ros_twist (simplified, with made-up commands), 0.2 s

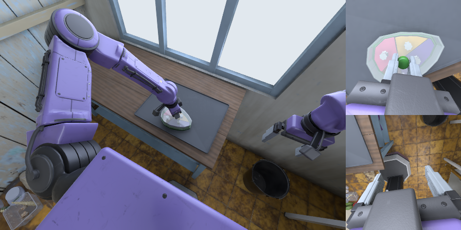R 424 -212 268, 0 0 -100, 0 -100 0, 94. L 479 208 72, 18 -13 -97, -61 -80 -1, 24. Camera 111 32 708, 47 25 -85, 47 -88 0

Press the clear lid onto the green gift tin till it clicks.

right_twist: {linear: {x: 0.000, y: 0.000, z: 0.000}, angular: {x: 0.00, y: 0.00, z: 0.00}}
right_gripper: {position: 0.094}
left_twist: {linear: {x: 0.000, y: 0.000, z: -0.037}, angular: {x: 0.00, y: 0.00, z: 0.00}}
left_gripper: {position: 0.013}
